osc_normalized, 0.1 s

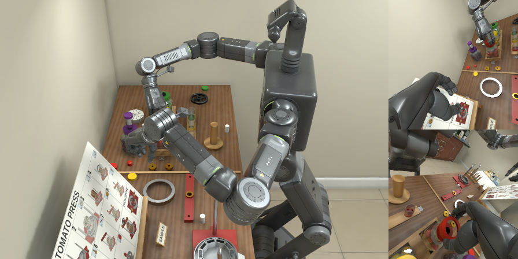R 474 -67 174, 0 0 -100, -55 83 0, 52, tips 15 13 124, 24 80 125, 6 81 125, -10 42 56, -22 42 51. L 418 331 333, 0 0 -100, -82 57 0, 26, tips 14 -26 124, 24 -67 125, 6 -67 125, -10 -40 66, -22 -39 60. Base. Camera 111 1220 1191, 13 -77 -63, -99 -17 0

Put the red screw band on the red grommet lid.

[0.006, -0.002, -0.014, 0.000, 0.000, 0.000, 0.23, 0.000, 0.000, 0.000, 0.000, 0.000, 0.000, 0.000, 0.000, 0.000, 0.000, 0.000, 0.000, 0.000, 0.000, 0.000, 0.000, 0.000, 0.000, 0.000, 0.000, 0.000, 0.45, 0.000, 0.000, 0.000, 0.000, 0.000, 0.000, 0.000, 0.000, 0.000, 0.000, 0.000, 0.000, 0.000, 0.000, 0.000, 0.000, 0.000, 0.000]
